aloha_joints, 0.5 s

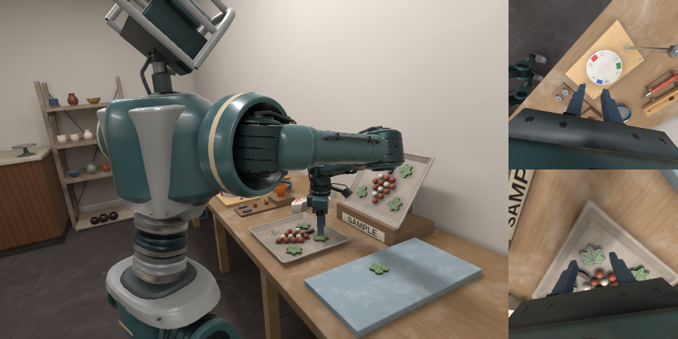R joints 79 24 -106 84 -98 69 -53, 484 -100 50, 0 1 -100, -90 -43 -1, 58. L joints 88 43 -83 40 85 -92 97, 591 460 222, 1 -1 -100, 99 17 1, 30. Torso joints 430. Base. Camera -327 -569 528, 70 66 -27, 66 -75 -8
[1.538, 0.747, -1.453, 0.696, 1.489, -1.606, 1.689, 0.27, 1.387, 0.428, -1.841, 1.462, -1.709, 1.203, -0.934, 0.52, 0.430, 0.000, 0.000, 0.000]

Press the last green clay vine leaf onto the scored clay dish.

[1.534, 0.746, -1.453, 0.694, 1.489, -1.603, 1.688, 0.27, 1.469, 0.791, -1.856, 1.774, -1.714, 1.231, -0.592, 0.52, 0.431, 0.000, 0.000, 0.000]
